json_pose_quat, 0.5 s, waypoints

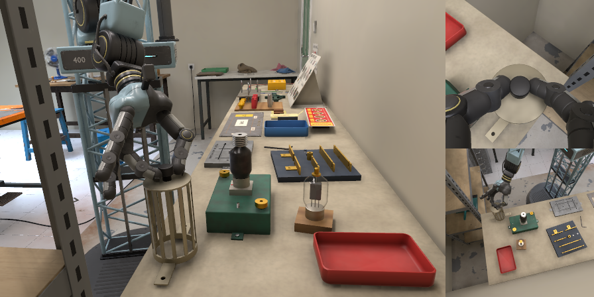R 727 215 172, 67 31 -67, 42 -91 0, 18, tips 0 -22 175, 30 107 171, 0 20 177, -30 96 176. Base. Camera 1281 264 380, -95 9 -31, 11 99 -5
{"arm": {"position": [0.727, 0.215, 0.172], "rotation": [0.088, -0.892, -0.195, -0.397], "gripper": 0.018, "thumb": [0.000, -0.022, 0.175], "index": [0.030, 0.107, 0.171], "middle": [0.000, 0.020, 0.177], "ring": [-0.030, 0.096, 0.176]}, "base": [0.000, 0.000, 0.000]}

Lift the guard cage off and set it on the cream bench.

{"arm": {"position": [0.727, 0.215, 0.166], "rotation": [0.084, -0.894, -0.196, -0.393], "gripper": 0.020, "thumb": [0.000, -0.023, 0.175], "index": [0.030, 0.108, 0.170], "middle": [0.000, 0.021, 0.177], "ring": [-0.030, 0.095, 0.176]}}
